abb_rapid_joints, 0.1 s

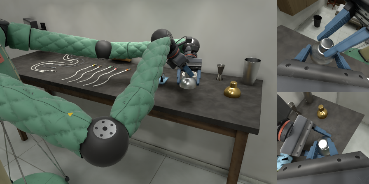R joints 66 37 -62 101 -139 83 -126, 929 -159 951, 62 0 -78, 0 -100 0, 31. L joints 71 6 -62 51 112 -87 100, 929 -158 904, -40 -70 -59, -87 50 0, 77. Torso joints 608. Camera 500 -932 1302, 21 87 -45, 96 -27 -6
T_ROB_R: MoveAbsJ [66.5,36.8,-61.5,100.7,-138.7,83.5,-126.2], vmax, fine, tool0;
T_ROB_R: g_MoveTo 30.9;
T_ROB_L: MoveAbsJ [71.1,6.3,-61.6,50.8,111.7,-87.5,99.7], vmax, fine, tool0;
T_ROB_L: g_MoveTo 77.1;
Set_torso [607.5];

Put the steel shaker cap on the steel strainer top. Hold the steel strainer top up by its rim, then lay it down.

T_ROB_R: MoveAbsJ [66.5,36.7,-61.7,100.4,-138.5,83.6,-126.3], vmax, fine, tool0;
T_ROB_R: g_MoveTo 21.4;
T_ROB_L: MoveAbsJ [71.2,6.3,-61.3,50.8,112.1,-87.7,99.7], vmax, fine, tool0;
T_ROB_L: g_MoveTo 67.2;
